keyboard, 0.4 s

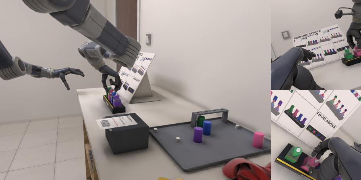R -125 231 951, 0 100 0, 94 0 33, 28, tips 15 26 124, 24 68 125, 7 68 125, -10 40 65, -22 39 59. L -364 221 1110, 73 66 -15, -67 66 -33, 96, tips 15 12 123, 21 -106 124, 4 -106 125, -13 -107 122, -28 -104 102. Base. Camera 1149, 0 24 97, 100 -1 0

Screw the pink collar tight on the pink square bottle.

R> s1 q19 x8 thumb 0 4 0 index 0 -4 0 middle 0 -4 0 L> d1
